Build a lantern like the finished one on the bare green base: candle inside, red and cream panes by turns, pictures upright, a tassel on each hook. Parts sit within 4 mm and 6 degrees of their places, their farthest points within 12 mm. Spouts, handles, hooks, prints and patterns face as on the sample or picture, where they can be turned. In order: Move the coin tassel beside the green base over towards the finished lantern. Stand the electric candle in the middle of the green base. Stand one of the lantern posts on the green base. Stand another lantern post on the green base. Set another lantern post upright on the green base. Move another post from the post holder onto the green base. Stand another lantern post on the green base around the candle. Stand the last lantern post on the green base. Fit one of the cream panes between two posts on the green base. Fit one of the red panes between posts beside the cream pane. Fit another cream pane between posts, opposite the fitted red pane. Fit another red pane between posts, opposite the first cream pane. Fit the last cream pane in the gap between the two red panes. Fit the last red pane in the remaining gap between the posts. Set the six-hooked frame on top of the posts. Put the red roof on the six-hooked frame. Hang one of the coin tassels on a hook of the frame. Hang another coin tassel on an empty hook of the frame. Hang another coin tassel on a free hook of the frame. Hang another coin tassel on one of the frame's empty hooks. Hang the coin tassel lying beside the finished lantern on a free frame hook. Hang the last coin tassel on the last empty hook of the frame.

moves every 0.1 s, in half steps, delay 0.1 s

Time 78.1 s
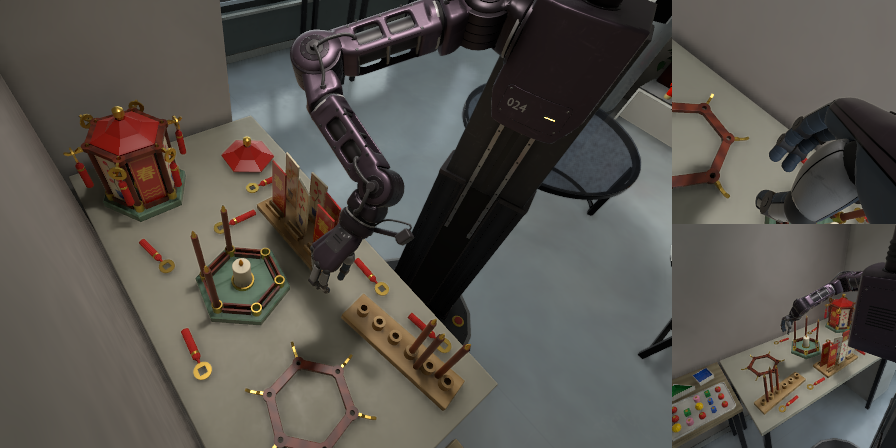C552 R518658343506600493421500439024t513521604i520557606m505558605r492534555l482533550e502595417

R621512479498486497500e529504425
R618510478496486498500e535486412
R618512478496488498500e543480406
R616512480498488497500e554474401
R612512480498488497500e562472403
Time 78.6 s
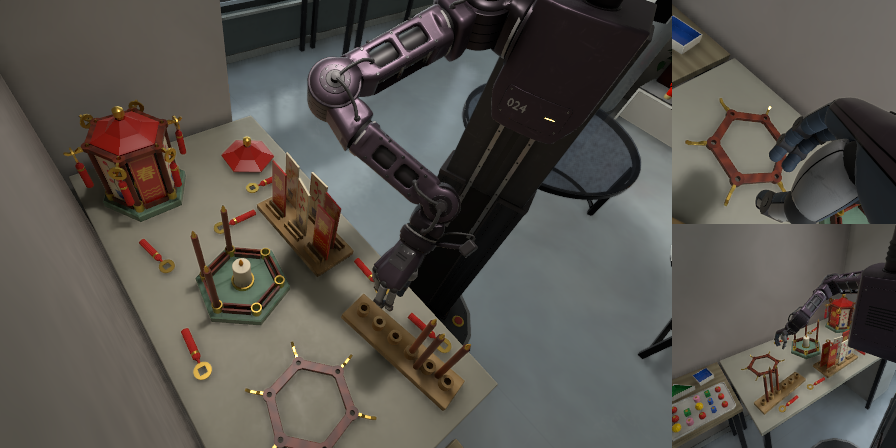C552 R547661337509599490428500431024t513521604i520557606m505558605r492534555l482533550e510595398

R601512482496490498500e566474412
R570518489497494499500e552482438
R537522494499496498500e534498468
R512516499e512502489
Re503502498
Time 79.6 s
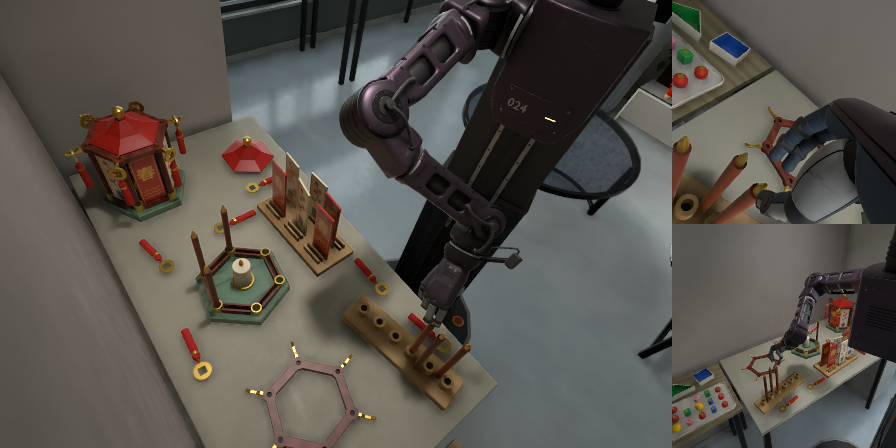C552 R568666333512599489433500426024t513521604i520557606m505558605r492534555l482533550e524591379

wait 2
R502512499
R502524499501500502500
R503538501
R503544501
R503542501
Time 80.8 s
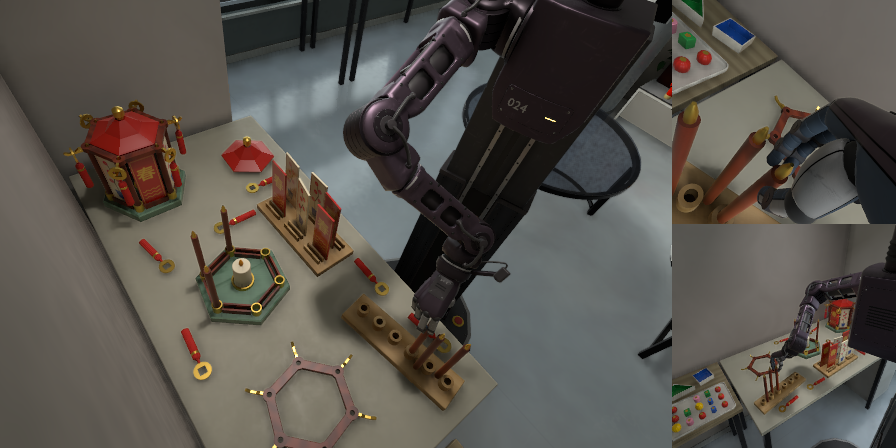C552 R568677333511599489433500426017t513524604i520553606m505553605r492534555l482533550e527599380

Rt500504500i500493500m500495500
Rt500504500i500493500m500495500
Rt500505499i499497499m500499499
Rt500510497i499496498m500498498l500500499
Rt501515495i498496497m500496497r500500498l501500498
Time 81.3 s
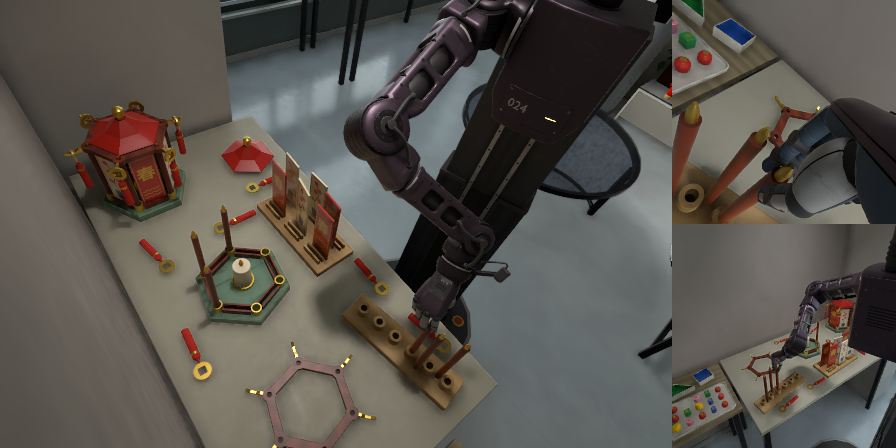C552 R568678333511599489433500426009t513525605i521546607m505548606r492534555l482533550e527599380

Ri499497498
Rt502511497m500496499r500500498l501500498
Rt502509497m500495498r500500498l501500498
Ri499495498r500500498
Rr500500498l500500498
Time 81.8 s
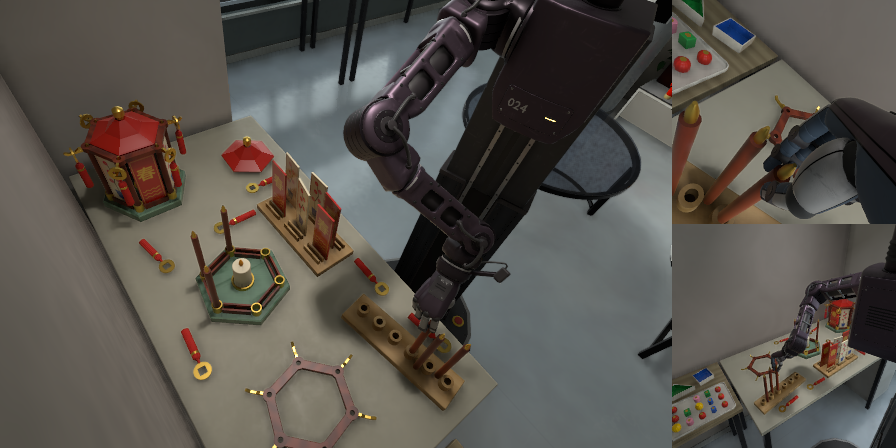C552 R568678333511599489433500426007t512528605i520546606m505549605r492534553l483533548e527599381

hold
Rr500500498l500500498
hold
R503494501
R501482502r500501498l500501499e497482495
R497462502
R490440507500502500500
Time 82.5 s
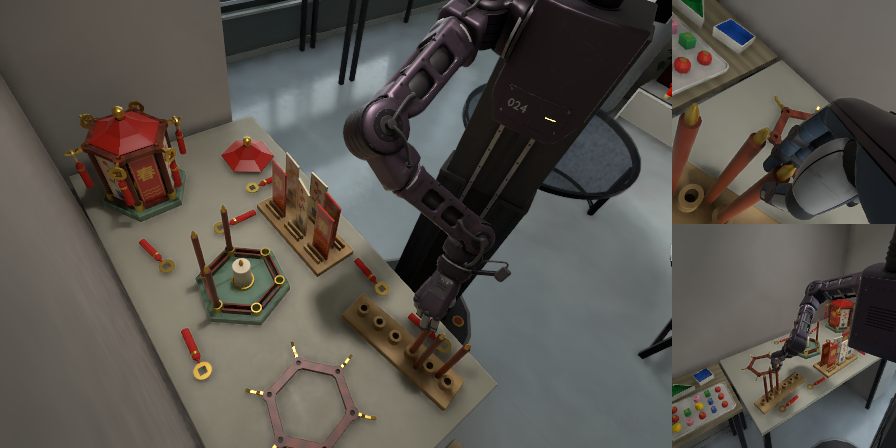C552 R568676333511599489433500426007t513527604i520546606m506549605r492534549l482533544e526598380

R475430520500508500500
R453434534500512500500e453446527
R431454549502518499500t502511497i499494498r499501499l500501499e452440532
R418476557502522499500t503512496m499494497e449454546
R413494561502524499500i498494497e448472559
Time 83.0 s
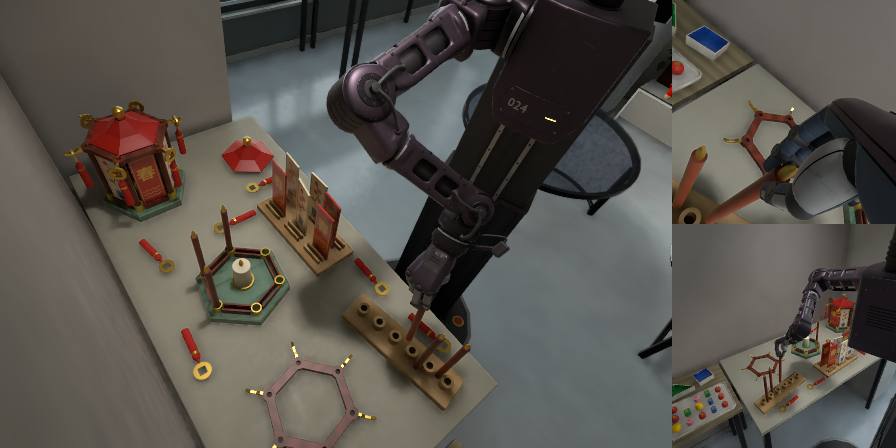C552 R561663338511599488429500430007t513528604i520546606m506549605r492535548l482534544e517586385

R410502560500524500500l500501500e448492573
R409506561500526500500i498493497e447500586
R408506564500526500500
R410504563500526500500
R411504562500524500500t500511497e465486588
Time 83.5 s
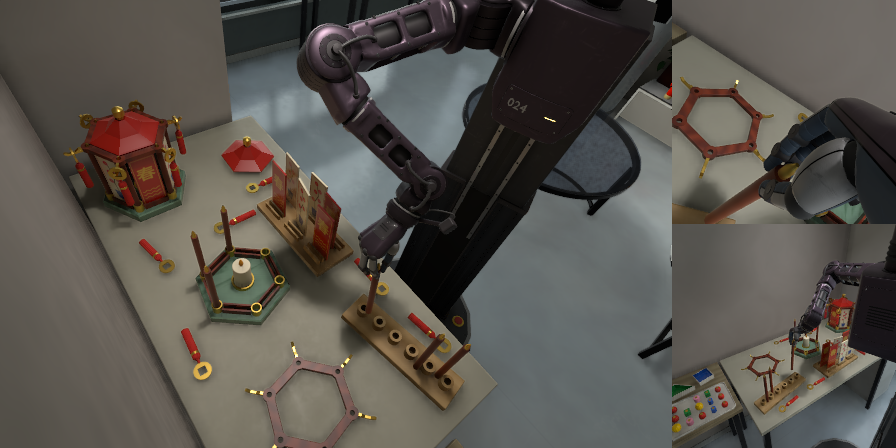C552 R536662355509599486414501448006t514528604i520546605m505548605r491536547l482535543e504583404

R411504562502524499500e472488591
R413504561502526499500e477494598
R410504563501526502500e485508604
R409504561501526502500e492508602
R410506563500526500500e498506600
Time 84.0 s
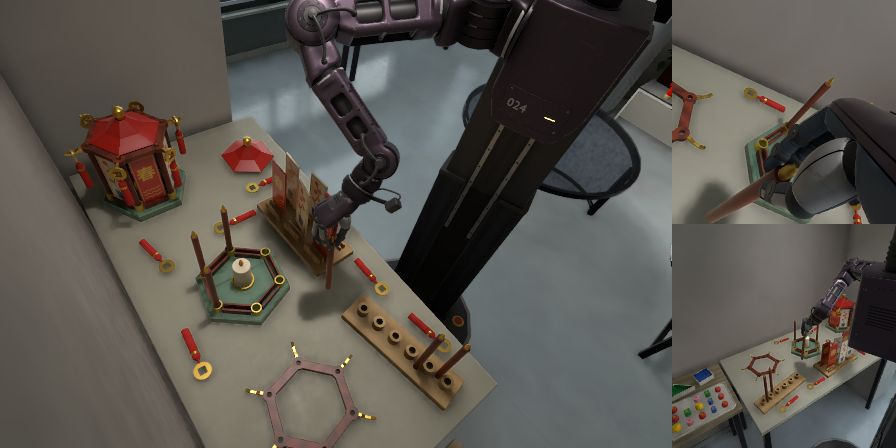C552 R513663370507599485405502468007t513528604i520546605m505548605r491536547l482535543e498581428

R410504560500524500500
R410504563500524500500
R410504560500524500500
R417508556500524500500
R427512549500520500500
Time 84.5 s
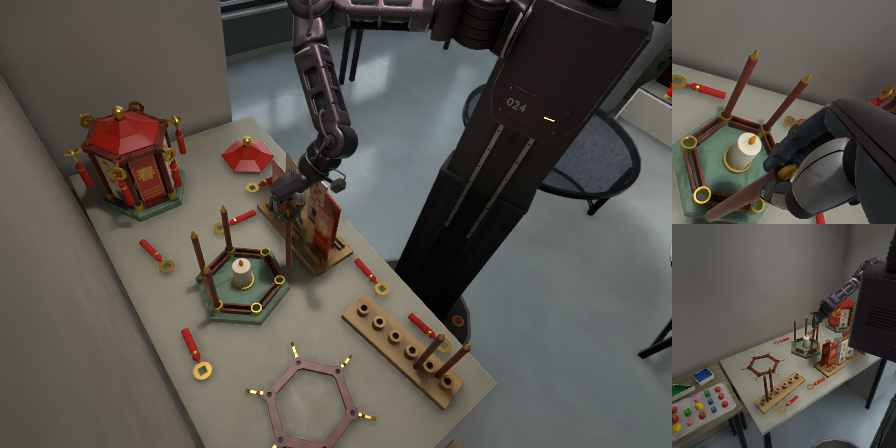C552 R490665386504599484401503489007t513528604i520546605m505548605r491536547l482535543e498581449

R447518536500514500500
R473524521500508500500
R493522507
hold
hold
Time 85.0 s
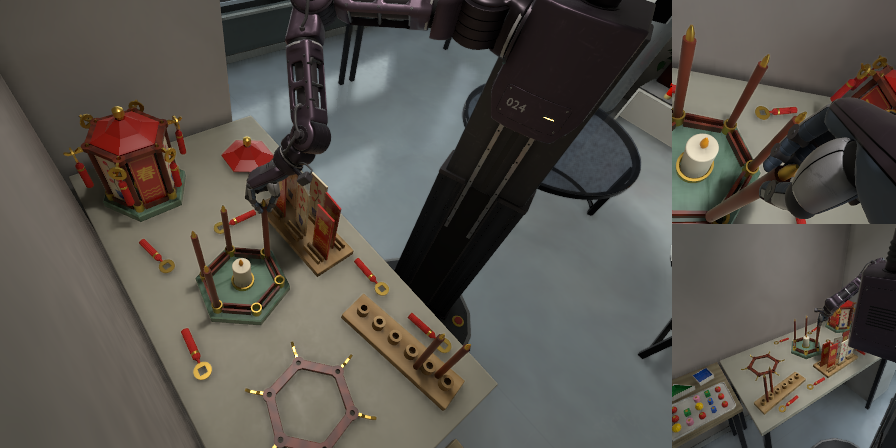C552 R478670394503599484400503499007t513528604i520546605m505548605r491536547l482535543e499582453

R502498499
hold
R502498499501500502500
R503498498507500503500
R503498498511502505500
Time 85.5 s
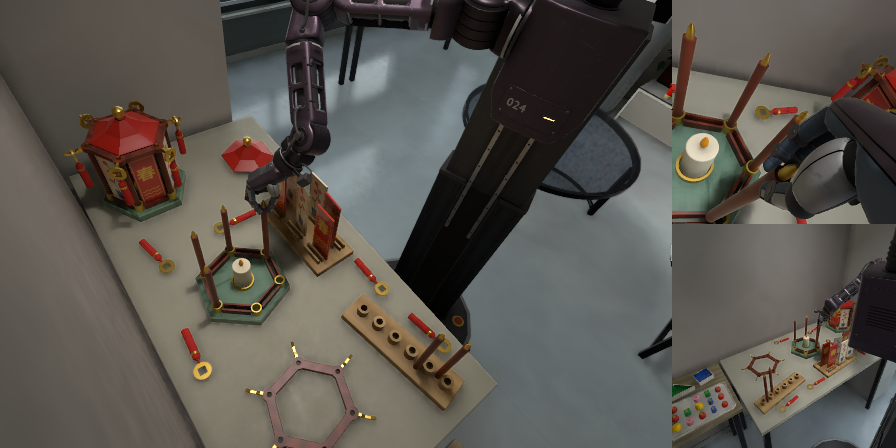C552 R478670394503599484400503499007t513528604i520546605m505548605r491536547l482535543e499582453

R504498495513502505500
R504498495511500505500
R502498496508500504500
hold
hold
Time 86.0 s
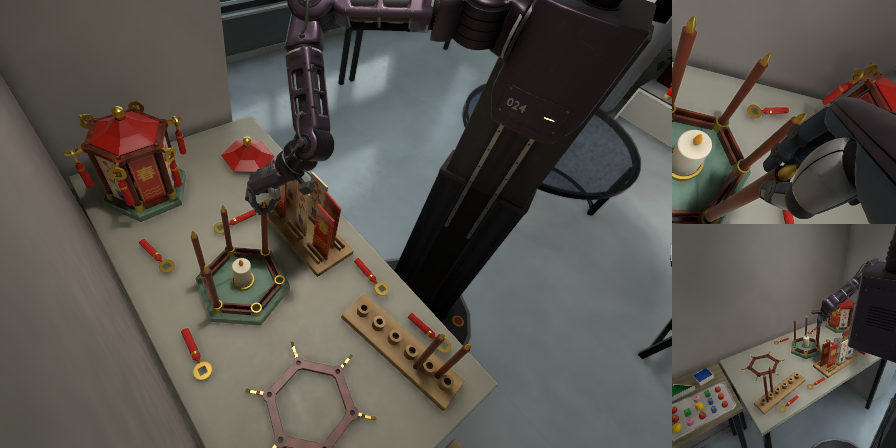C552 R478670394499600492400499500007t513528604i520546605m505548605r491536547l482535543e499583449

hold
R503500501
R503504501499498498500
R501508502
R501510502
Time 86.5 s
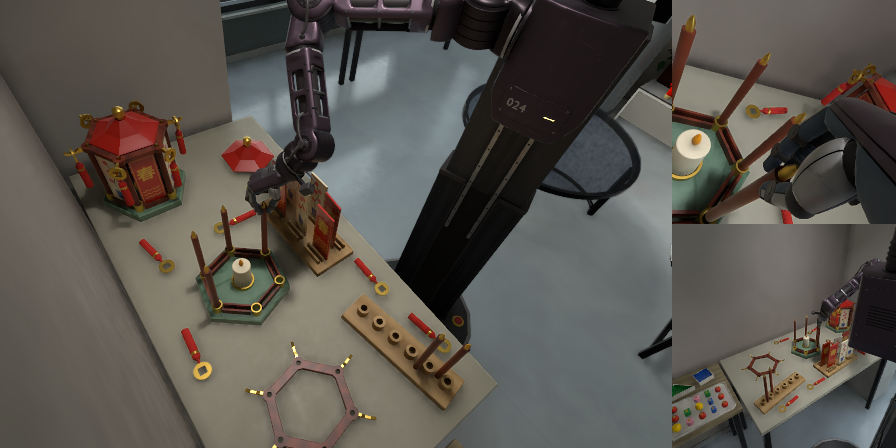C552 R478670394499600493400499500007t513528604i520546605m505548605r491536547l482535543e498583449

R503510501
R503508501
R503506501
hold
hold
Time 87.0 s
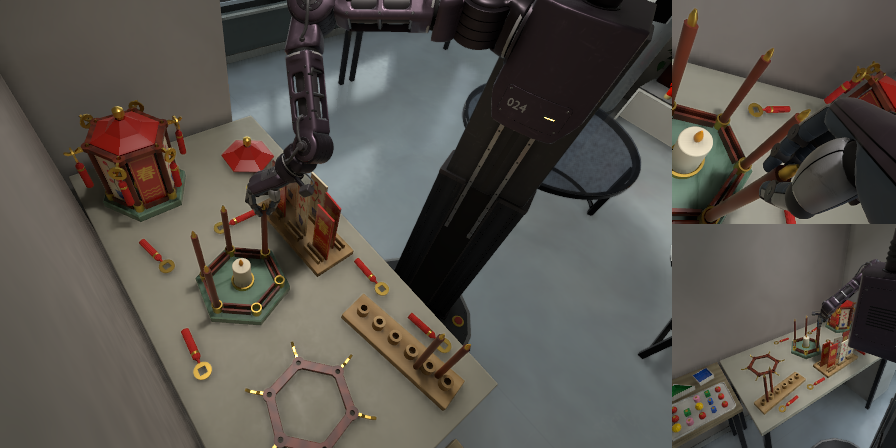C552 R478672394499600492400499499006t513528604i520546605m505548605r491536547l482535543e499584448

hold
R502506499t501517494i498491496m500493497
R502508499503500501500t501518494m500492497
R503510501504500502500
R503514501
R503518501
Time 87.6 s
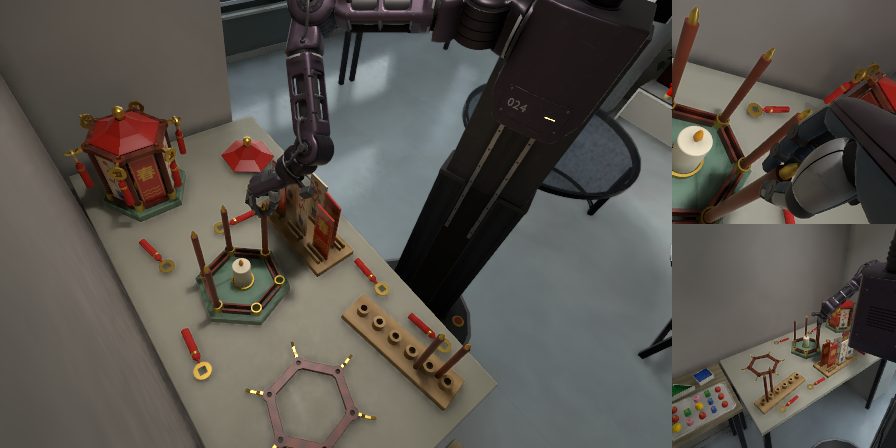C552 R478672394498600493400498500005t513528604i521545605m505548605r491536547l482535543e498584447

R501520502
R501522502
R501524502
R503526501
R501528502
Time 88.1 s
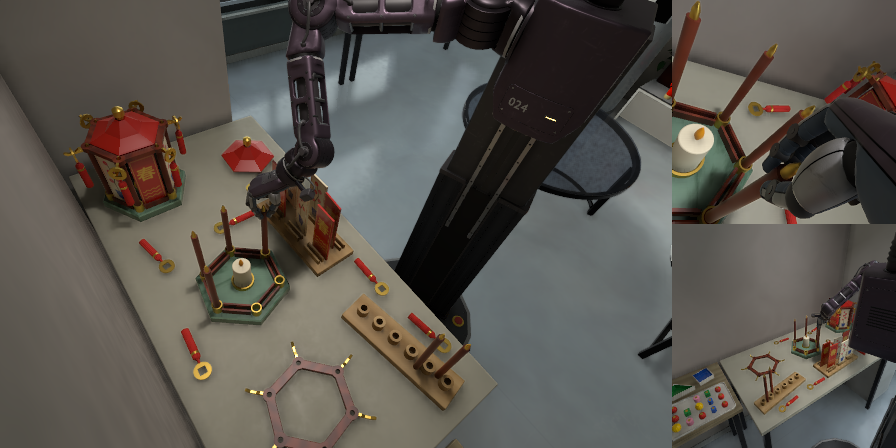C552 R478674394498600493400498499005t513529604i521545605m505548605r491536547l482535543e498585446

R500528500
R501528502
R503526501
R503526501
R503524501
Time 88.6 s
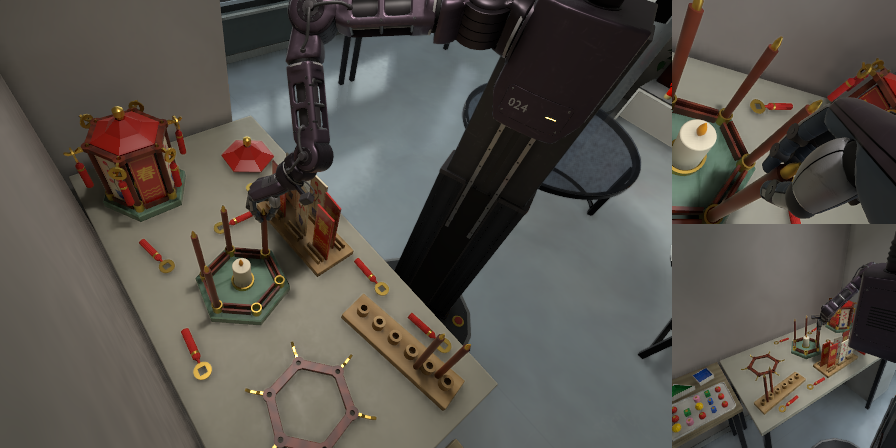C552 R478677394498600493400498500005t513529604i521545605m505548605r491536547l482535543e499587445

hold
hold
R501512502t501509497i498496498m500496498
R501508502t500501500i500499500m500499500
R501502502t500498500i500502500m500502500
R503498501t500496500i501504500m500504500
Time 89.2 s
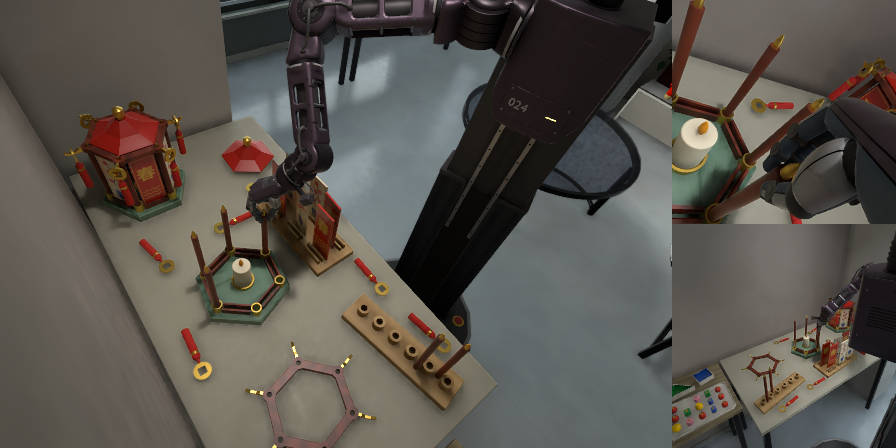C552 R478677394498600493400498499007t513528604i521545605m505549604r491536547l482535543e499587445

Rt500492500i502512500m500509500r500500501l500500501
Rt500492500i500513500m500510501r500499504l501498504
Rt500496500i499509501m500506501r500499503l500499503
Ri498503500r500499505l501498504
R502498499t500501500m500499500r500499504l500499503
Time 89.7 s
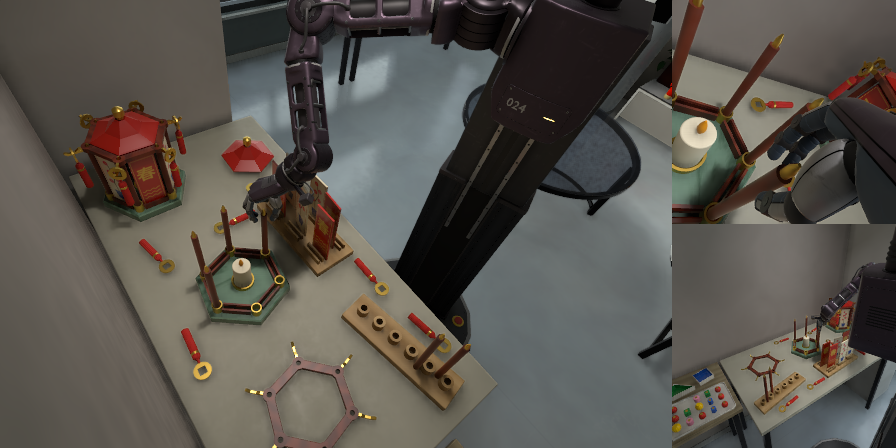C552 R478677394498600494400498499026t513519605i522558605m505559605r491535550l482534546e499587445

R502492499t500501500i499499500r500499504l501499503
R502480499
R503458498
R508432497500498500500r500500501l500500501
R520418487500492500500
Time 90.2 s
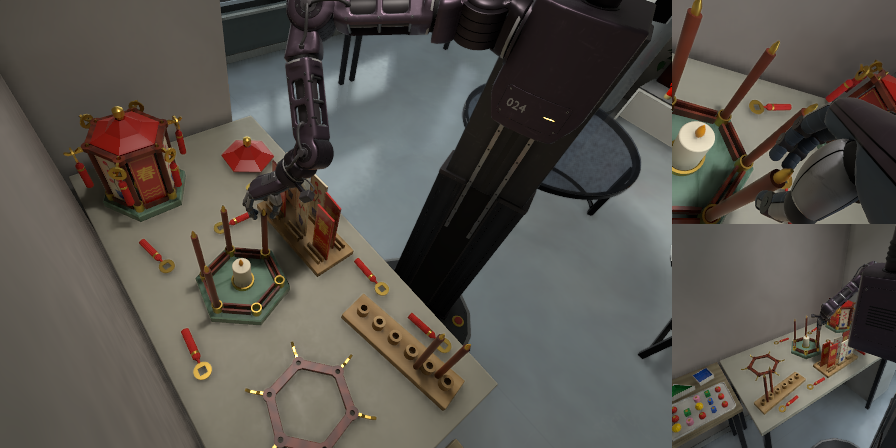C552 R478673394498600494400498500025t513520604i520558605m505558605r491534555l482533549e499585447

R538414474501486502500
R559428458501478502500e497474499
R575452447503468501500
R587476436503462501500
R590496433503460501500
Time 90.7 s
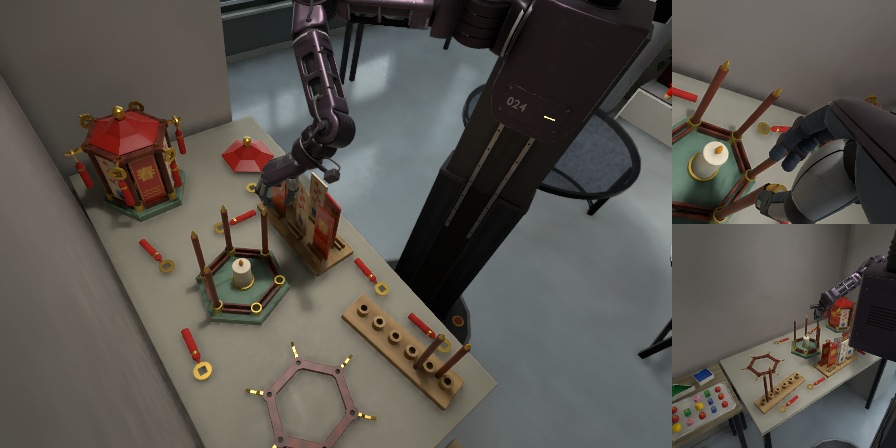C552 R488655387498600494401498484025t513520604i520558605m505558605r491534556l482533550e498578450

R591506434502460499500
R587510436502460499500e498510429
R589510438500460500500e502510424
R589510438501460502500
R589510438501460502500
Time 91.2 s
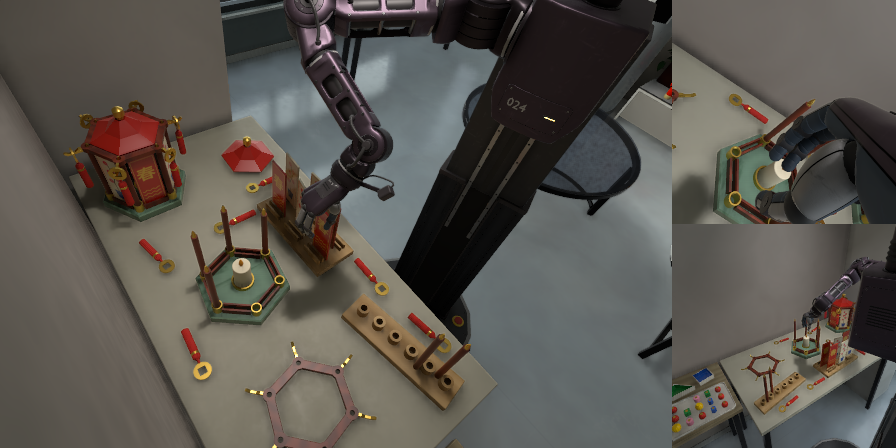C552 R508656372500600496411498455025t513520604i520558605m505558605r491534556l482533550e497581433

R587510436502460499500
R586508438502460499500e518510423
R587510439502460499500e521508423
R587510439501460502500e525508423
R589510438501460502500e532512423
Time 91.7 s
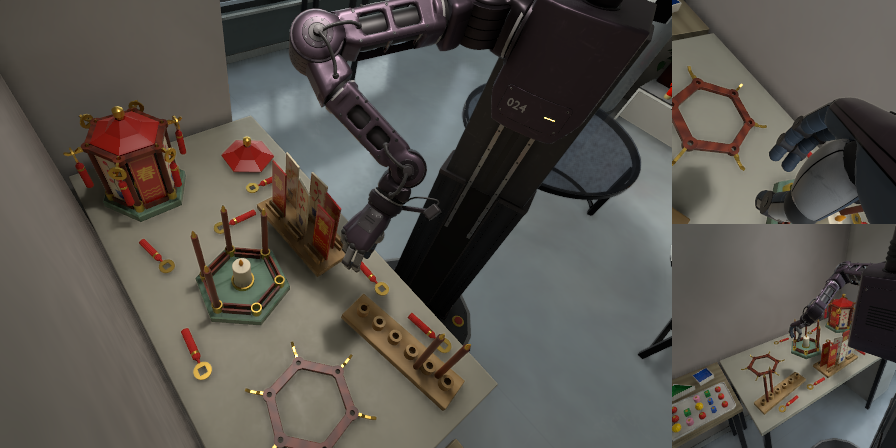C552 R531659355501600497434499425025t513520604i520558605m505558605r491534556l482533550e501585414

R589508438501462502500e535506423
R590508437500462500500e539504426
R589510435500460500500e545504427
R592510436503460501500
R590510437503462501500
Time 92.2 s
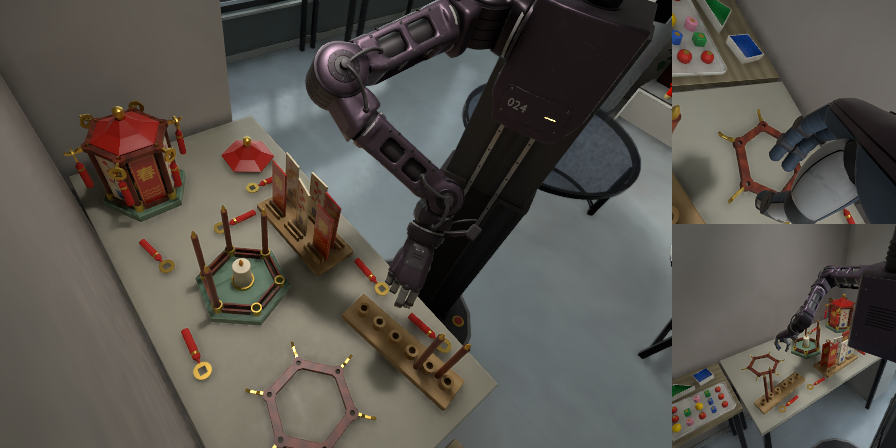C552 R553661339500600499463499407025t513520604i520558605m505558605r491534556l482533550e510587394

R585510440500464500500e552504441
R565514454500472500500
R540520473500484500500
R516520492
hold
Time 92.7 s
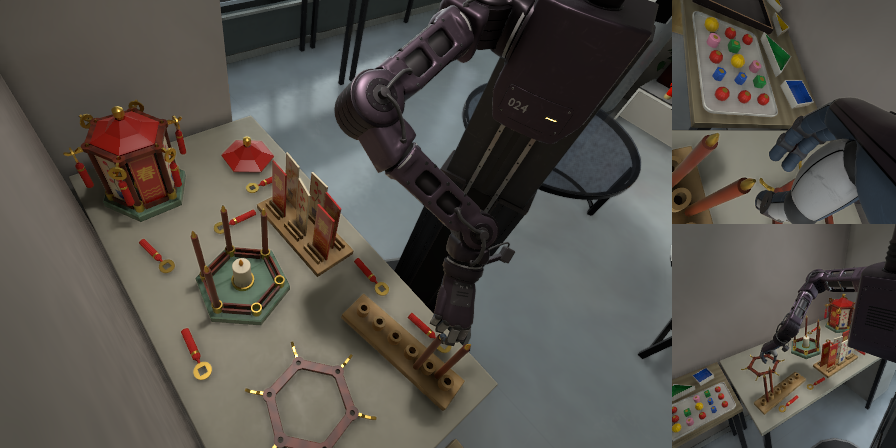C552 R570665326500600501488501401025t513520604i520558605m505558605r491534556l482533550e522588381

R501502502
hold
hold
R503510501
R504522502500498500500
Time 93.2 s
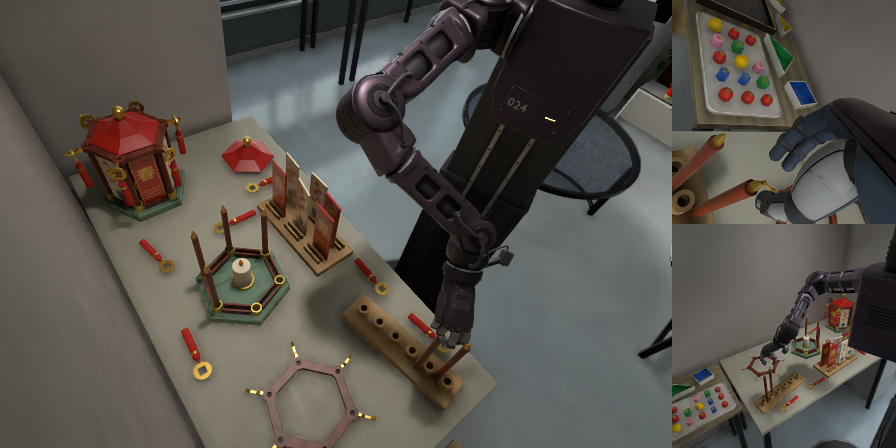C552 R570666326500600500489500401025t513520604i520558605m505558605r491534556l482533550e522590381

R504536502
R506544501
R504542502e512526499
R503532501t500505500i500495500m500495500
R503518501
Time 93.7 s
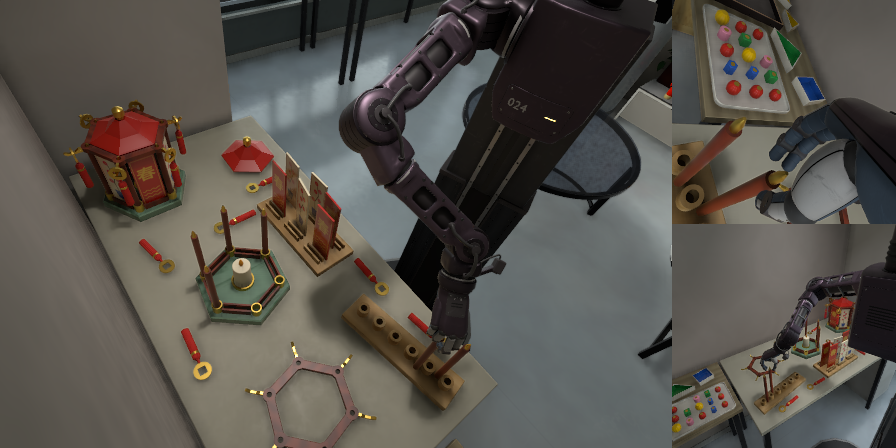C552 R571674326500600500490500401025t513520604i520558605m505558605r491534556l482533550e524596381

R503508501t500505500i500495500m500495500
R503502501t500504500i500495500m500495500
Rt500504500i500495500m500495500
Rt500504500i500494500m500495500
Rt499500500i500494500m500499500
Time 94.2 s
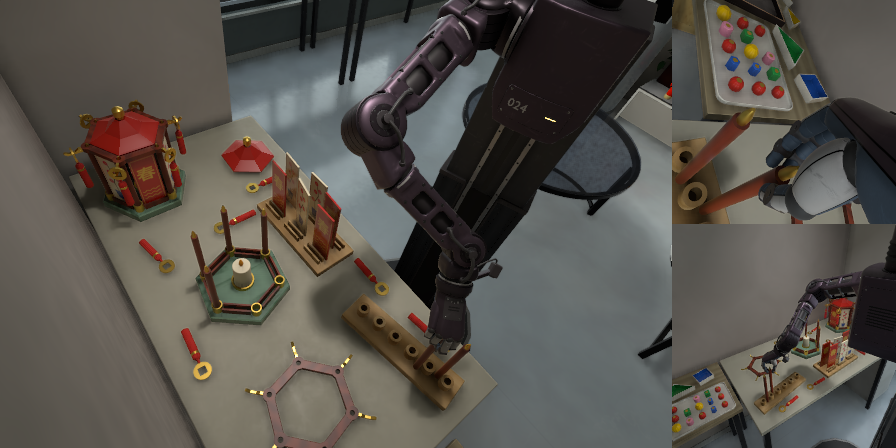C552 R571678326500600500490500401011t513527605i520550606m505550606r491534556l482533550e525597381

hold
Rt500506498i499498499m500497498
Rt501513496i499498498m500495497r500500498l501500498
Rt502512497m500495498
Ri499497498r500500497
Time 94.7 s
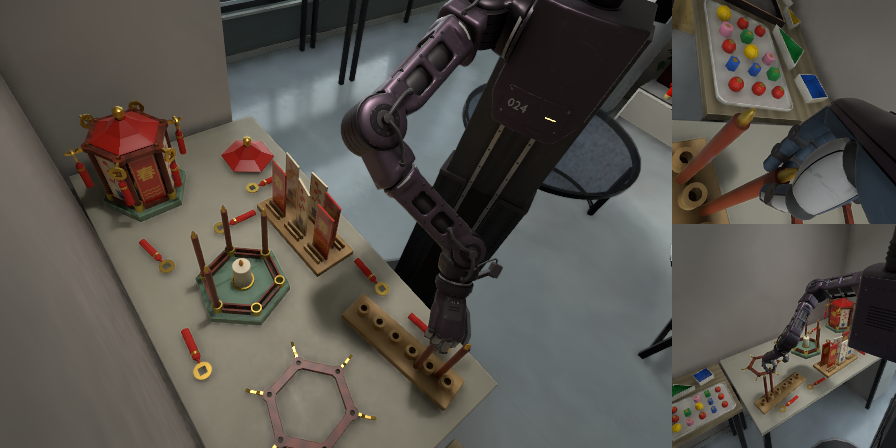C552 R571678326500600500490500401008t512527604i520547606m505549605r491534555l482533550e525597381

Rt501509498i499496499l501500498
Rt500508498r500500498
Rr500500498l500500498
hold
Ri499495498r500500498l500500498
hold
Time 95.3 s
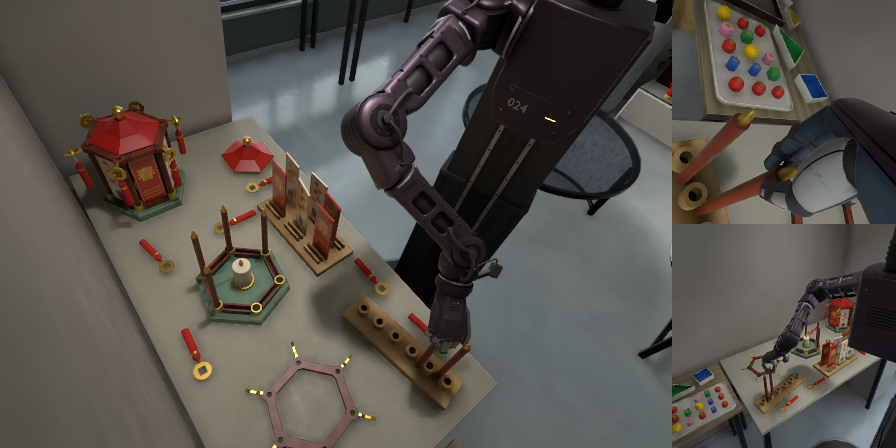C552 R571678326500600500490500401007t514528605i520548606m505549605r492534551l482533546e525597381

R503492501r500500498l500501498
R503482501
R497462502
R486440504498504501500t500509497i499496499r500501499l500501499
R468428510498510501500e466446513
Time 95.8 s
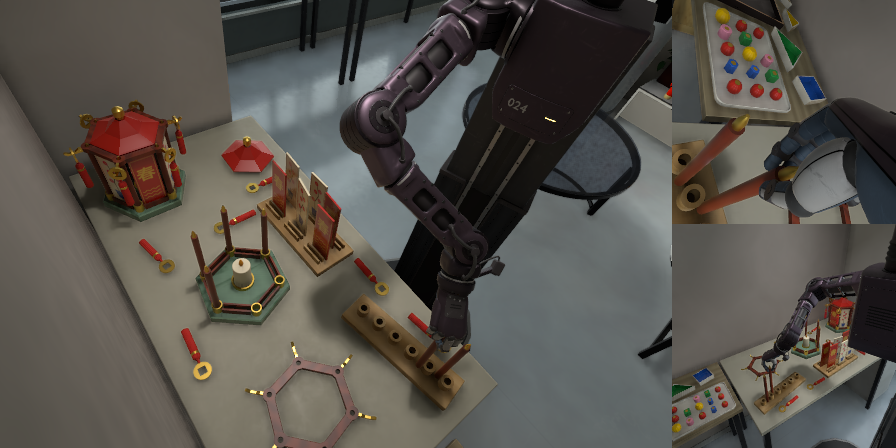C552 R571675326500600500490500401007t513528605i520547605m505549605r492533549l482534544e524595381

R443434519500518500500e457446526
R421454526501526502500t500510497i499495498m500494498r500501499e451462542
R405478530501532502500e449476553
R396494531501534502500t500511496i498494498m499493497r500501499e453486558
R394504533500534500500r500501499l500501499e458494560
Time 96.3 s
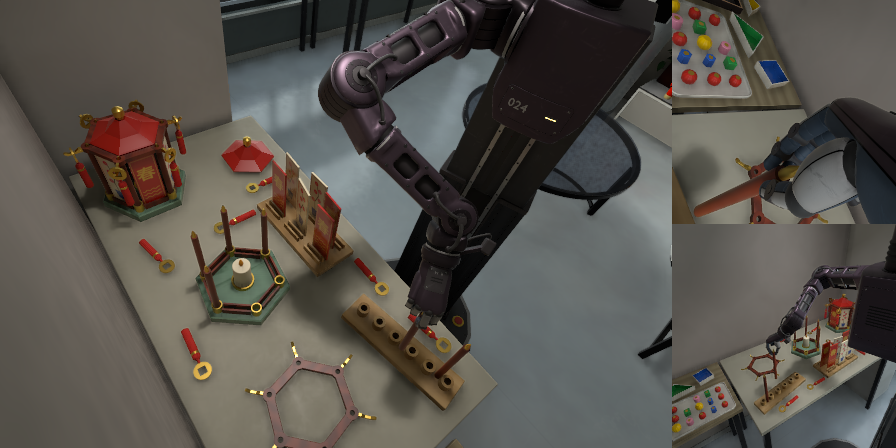C552 R555661331499600500473500404007t514528605i521547605m506549606r492535548l482534543e513585389

R394506533500534500500e462498562
R396506531501534502500t500509497i499495498m500495497e467496558
R396504531501536502500t499508498i499496498m500496498e472496555
R397504533499536503500e475494553
R395504534499534503500l501500501e479494551
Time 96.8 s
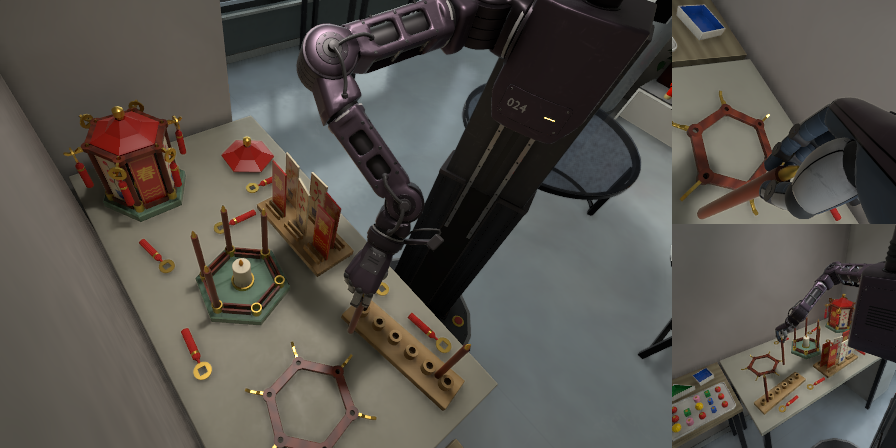C552 R528662339500600500446500416007t513528604i520547605m505549605r492536547l481535542e504584404

R394506533499534503500e482496548
R394506533501536502500e486498543
R396504531501536502500e488496537
R396504531501534502500e491496533
R394504533499534503500e493500529
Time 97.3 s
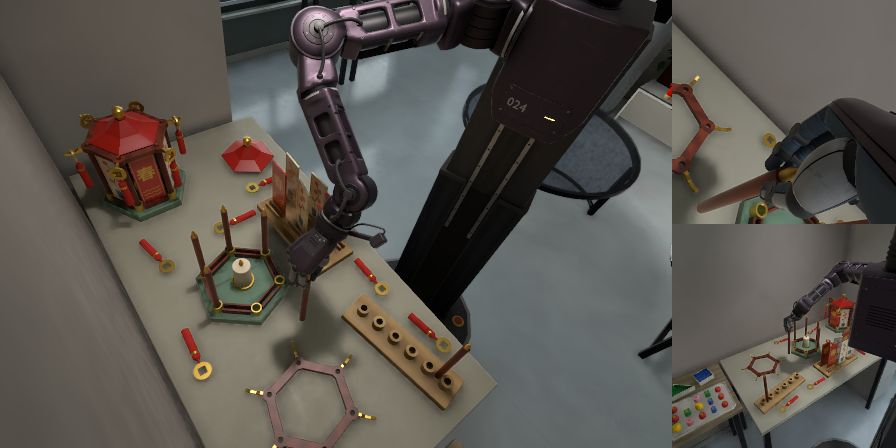C552 R501664347499600501423499436007t513528605i519547605m505549605r492536547l482535543e500583415

R400508531499532503500e496504522
R415512528501528502500e498506511
R439518520501520502500e501510504
R468522510498512501500t500510497m500495498e503514493
R491520504e503512498
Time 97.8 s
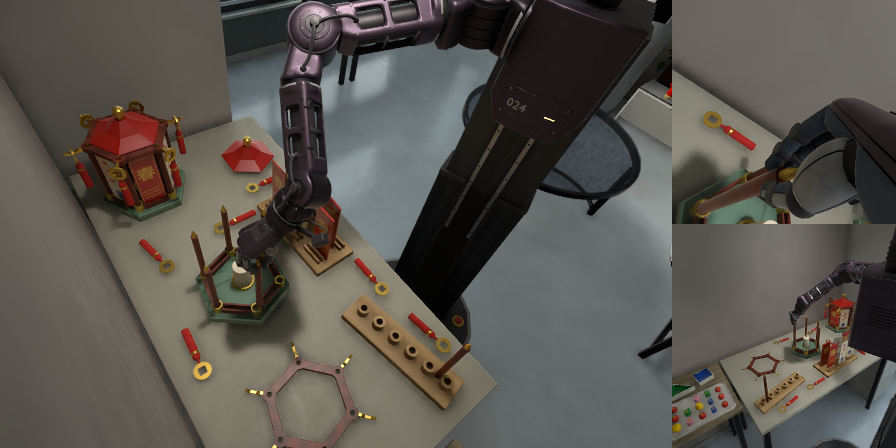C552 R478667355498600501410499457007t513528605i519547605m505549605r492536547l482535543e499584420

hold
R503502501
hold
hold
hold
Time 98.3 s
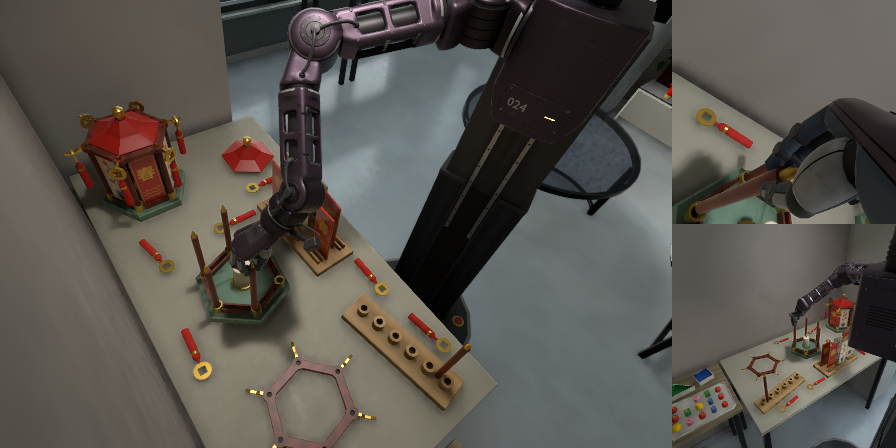C552 R477670355498600501409498459007t513528605i519547605m505549605r492536547l482535543e500585419

hold
hold
R504496499
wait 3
R503500501502500499500
R502500499503500498500
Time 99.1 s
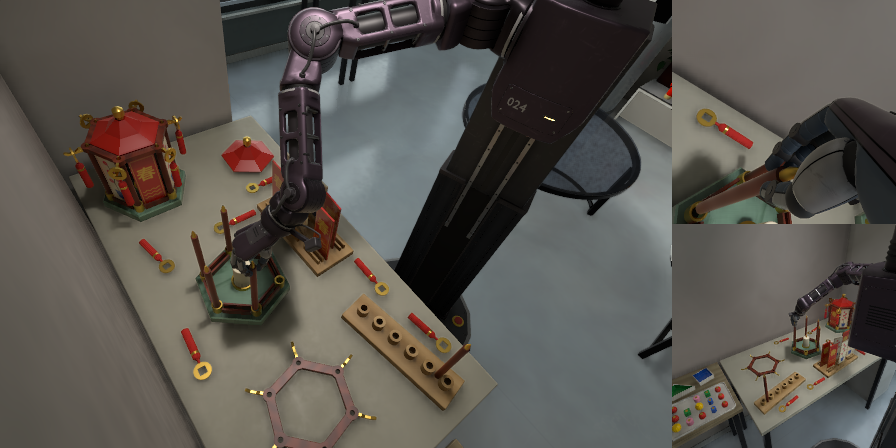C552 R477670355498600501409498459007t513528605i519547605m505549605r492536547l482535543e500585419

R503502498
R504504499503500501500
R503508501
R501508502
R503508501
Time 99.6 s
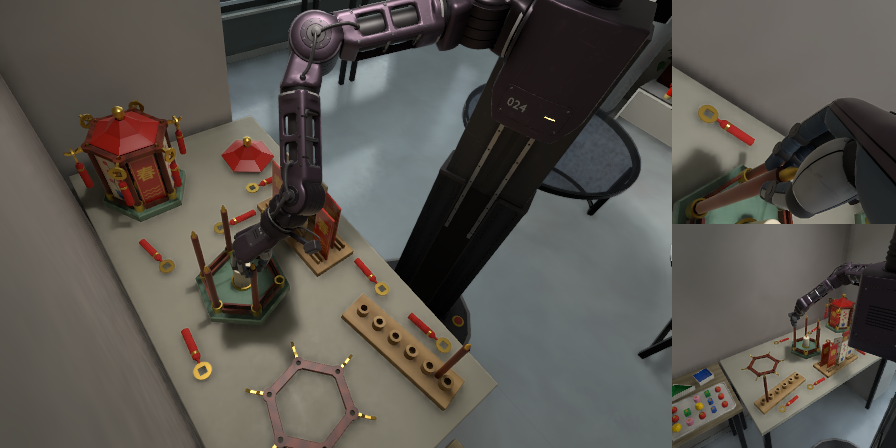C552 R477671355499600503409500459007t513528605i519547605m505549605r492536547l482535543e500586417

R503506501
R503506501t499510497i500496499
R503506501t499512496m500494497
Ri499495498
hold
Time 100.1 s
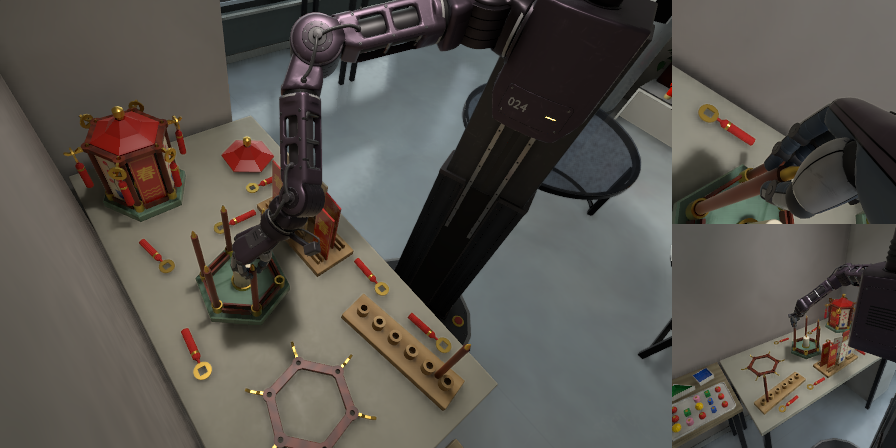C552 R477672355498600503409500459007t513528604i520547605m505549605r492536547l482535543e500587417

hold
R504506502t500516494i499493498m500491497
R504508502501500502500t500517494
R503512501502500503500m500491496
R503516501
R503520501
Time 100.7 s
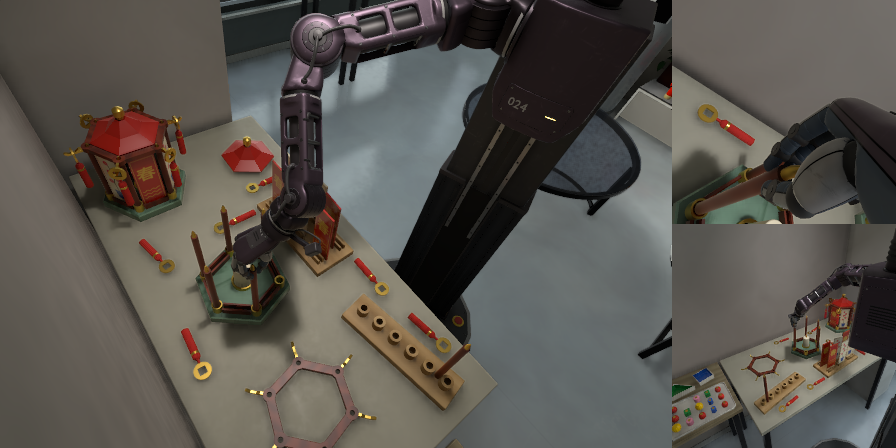C552 R477672354497600503409499459006t512529604i520546605m505549605r492536547l482535543e501587417

R501522502
R502524503
R502526503
R504528502t502517494i498493497
R501530502
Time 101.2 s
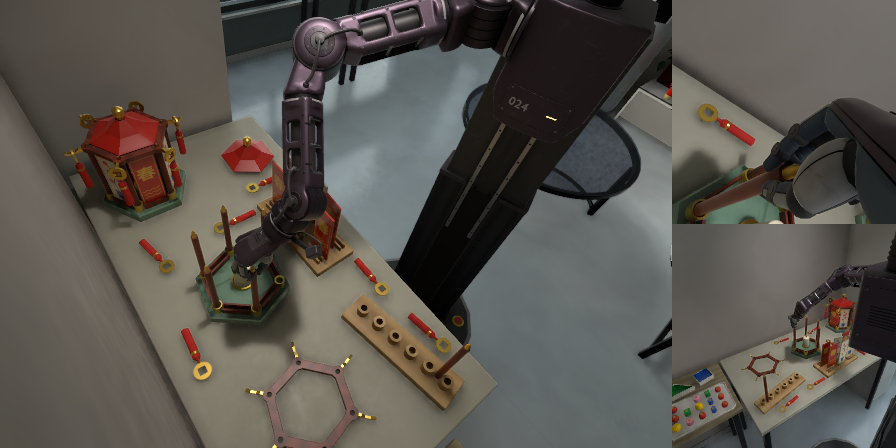C552 R477673354496600503409498459006t512529604i520546605m505549605r492536547l482535543e501588416

R501532502
R501534502
R504534502
R502532503
R502530503
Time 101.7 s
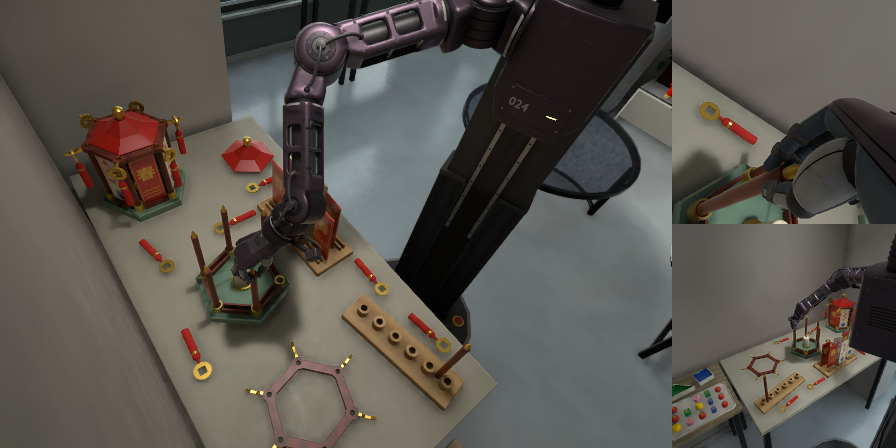C552 R477675354496600503409498459005t512529604i520546605m505549605r492536547l482535543e502590415

hold
hold
hold
R502516503501500497500t502513496i498495498m500493498
R502512503498500494500t501504499i499498499m500497499
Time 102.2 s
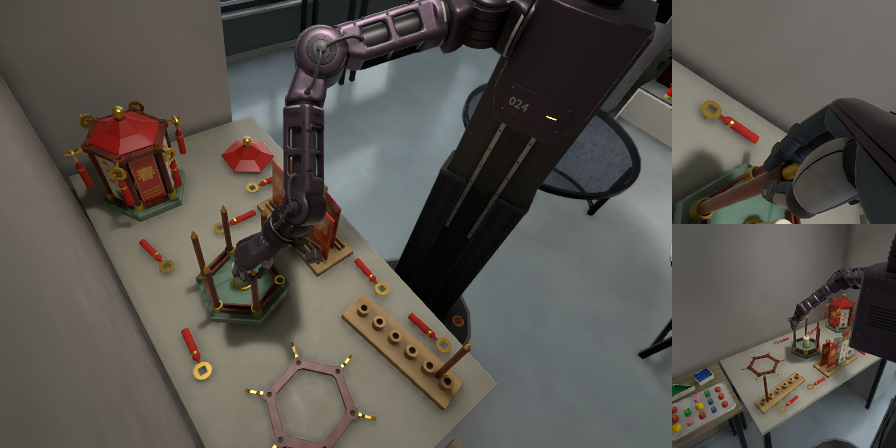C552 R477677354496600503409498459005t512529604i520546605m505549605r492536547l482535543e502591415

R499506503497500495500t500499500i500501500m500501500
R499502503497500495500t500497500i500502500m500503500
hold
hold
R504510502m500499500
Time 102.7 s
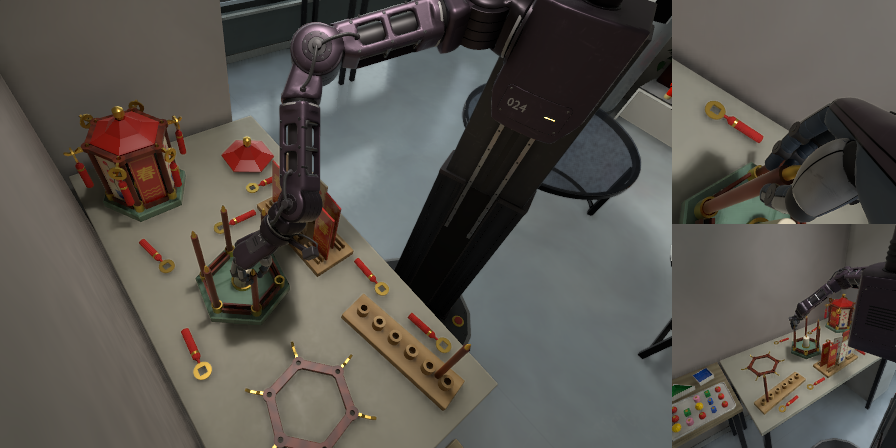C552 R477677355500600500409500459011t512526604i520548605m505552605r492536547l482535543e501590417

R504518502m500499500e504508492
R503526501t500501500i501500500e507512488
R503526501
hold
R503504501
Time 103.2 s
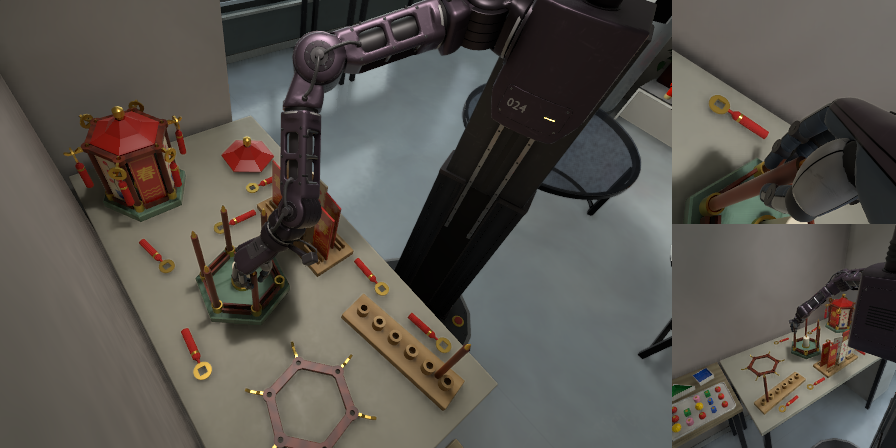C552 R477682355500600500409500459011t512526604i521549605m505551605r492536547l482535543e502593415

hold
R503500501i499500500
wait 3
R503502501
R502506499
R502510499
R500510500
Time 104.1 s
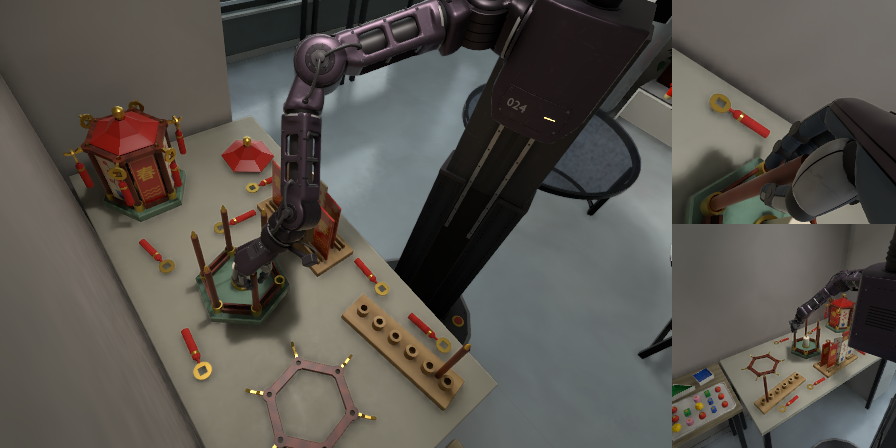C552 R477683355500600500409500459011t512527604i520549605m505551605r492536547l482535543e503594415

R500510500t500501500
R500512500
R500512500
R500510500
R502510499t500502499
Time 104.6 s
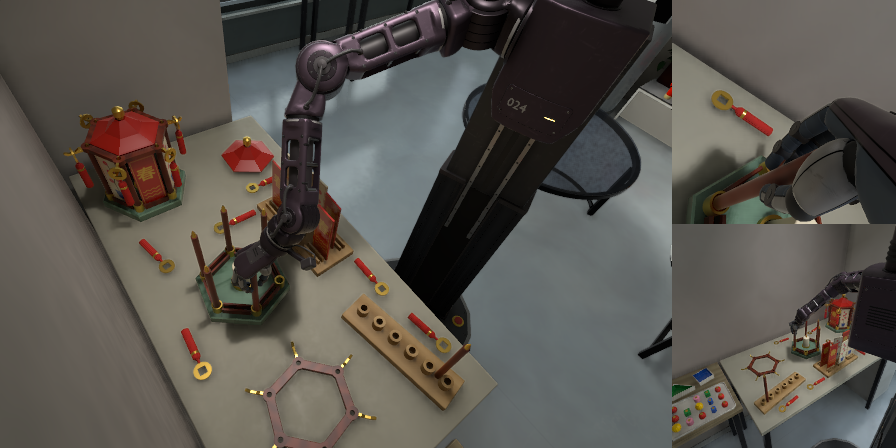C552 R477686355500600500409500459011t512526604i520549605m505551605r492536547l482535543e504596414

R502512499
R502512499
R503512501t500502500
R503512501
R503514501
